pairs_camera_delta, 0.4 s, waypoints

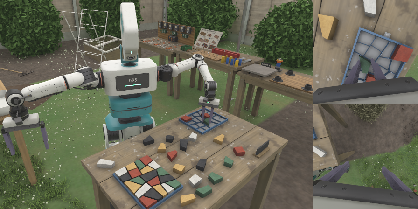R -576 201 1048, -1 88 47, -95 14 -29, 128. L 343 109 1589, -2 88 47, -93 -19 32, 40. Base. Camera 873, 1 -88 -47

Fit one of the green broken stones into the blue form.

L: position x=+0 y=+0 z=+0 rotation rx=+0.0 ry=-0.2 rz=+0.0 grip=+40 | base forward=+0 left=+0 turn_left=+0.0
